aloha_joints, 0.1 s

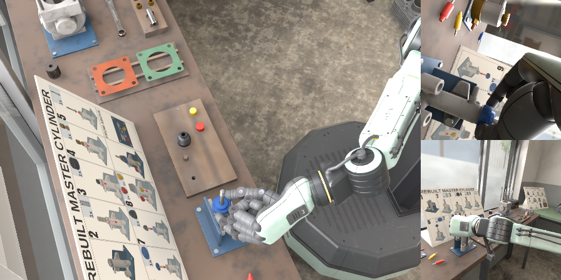R joints -42 -5 103 -60 -50 -12, 568 191 126, 71 -60 -38, 65 76 0, 16, tips 20 31 149, 20 79 149, 8 54 76, -13 52 67. Torso joints 700. Camera 683 504 985, -13 -47 -87, -96 27 -1
[-0.741, -0.095, 1.789, -1.044, -0.868, -0.214, 0.14, 0.020, 0.031, 0.149, 0.020, 0.079, 0.149, 0.008, 0.054, 0.076, -0.013, 0.052, 0.067, 0.700]

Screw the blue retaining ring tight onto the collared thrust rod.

[-0.742, -0.093, 1.787, -1.047, -0.873, -0.210, 0.14, 0.020, 0.030, 0.149, 0.020, 0.079, 0.149, 0.008, 0.053, 0.076, -0.013, 0.052, 0.067, 0.700]
